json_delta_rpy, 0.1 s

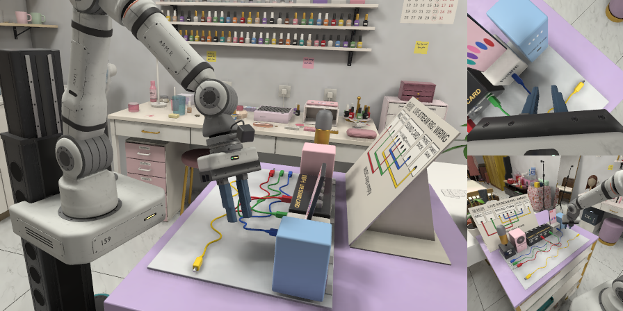R 551 -17 90, 37 -16 -92, -40 -92 -1, 24. Camera 857 -530 412, -50 80 -32, 84 54 3

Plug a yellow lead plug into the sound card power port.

{"arm": {"position": {"x": -4.0, "y": -6.0, "z": -1.3}, "rotation": {"roll": 0.0, "pitch": 0.0, "yaw": -7.2}}}
